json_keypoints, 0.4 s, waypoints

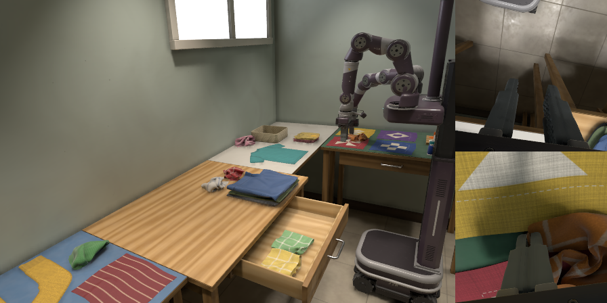R 419 -531 797, -5 0 -100, -100 -4 5, 3. L 318 183 981, 0 0 -100, -2 100 0, 31. Base. Camera -40 1836 1485, 53 -78 -32, -84 -54 -7
{"right": {"points": [425.0, -530.2, 917.4, 430.8, -530.1, 797.0, 408.1, -531.1, 798.0]}, "left": {"points": [317.6, 182.9, 1100.8, 317.4, 208.1, 980.8, 318.4, 157.2, 980.9]}, "base": [0.0, 0.0, 0.000]}

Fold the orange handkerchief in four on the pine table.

{"right": {"points": [420.1, -528.8, 952.3, 428.4, -528.4, 832.2, 408.4, -529.3, 832.5]}, "left": {"points": [317.3, 183.3, 1101.0, 317.1, 208.5, 980.9, 318.1, 157.5, 981.0]}, "base": [-0.1, 0.0, 0.000]}
